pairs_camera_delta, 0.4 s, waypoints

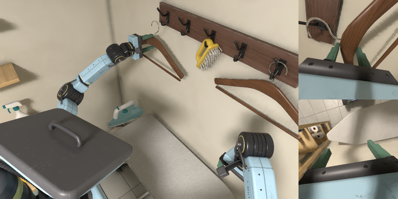R 282 275 687, 2 74 67, -60 -53 60, 110. L 10 -295 1059, 80 -40 45, 6 80 60, 50. Camera 2048, -2 -74 -67

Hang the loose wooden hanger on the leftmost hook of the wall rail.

R: position x=+0 y=+0 z=+0 | L: position x=+0 y=-9 z=-1 rotation rx=+0.7 ry=+0.9 rz=-0.8 grip=-10
